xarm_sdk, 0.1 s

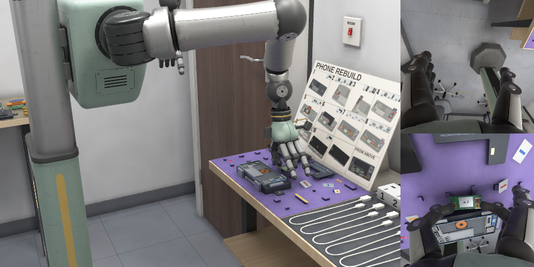R 517 -177 27, 0 -15 -99, -3 -99 15, 45, tips 0 -33 130, 23 86 141, 0 30 132, -23 89 140. L 379 349 254, 0 0 -100, 0 -100 0, 126, tips 0 76 145, 23 -74 147, 0 -74 147, -23 -74 147. Base. Camera -225 -1324 632, 36 87 -34, 92 -40 -4
right.set_servo_cartesian([517.2, -177.1, 27.1, 171.2, -0.1, -1.5])
right.set_gripper_position(307)
right.move_thumb(0.0, -32.7, 130.0)
right.move_index(23.0, 86.4, 140.7)
right.move_middle(0.0, 30.5, 132.3)
right.move_ring(-23.0, 88.8, 140.1)
left.set_servo_cartesian([379.3, 349.2, 254.5, 180.0, 0.1, 0.1])
left.set_gripper_position(850)
left.move_thumb(0.0, 75.7, 144.9)
left.move_index(23.0, -74.0, 146.6)
left.move_middle(0.0, -74.0, 146.6)
left.move_ring(-23.0, -74.0, 146.6)
base.move(0.0, 0.0, 0.0)

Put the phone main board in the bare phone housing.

right.set_servo_cartesian([513.8, -175.9, 30.3, 171.2, -0.1, -1.5])
right.set_gripper_position(284)
right.move_thumb(0.0, -31.5, 129.7)
right.move_index(23.0, 86.6, 140.6)
right.move_middle(0.0, 28.8, 132.0)
right.move_ring(-23.0, 93.5, 136.3)
left.set_servo_cartesian([379.4, 349.3, 254.4, 180.1, 0.1, 0.1])
base.move(0.0, 0.1, 0.0)
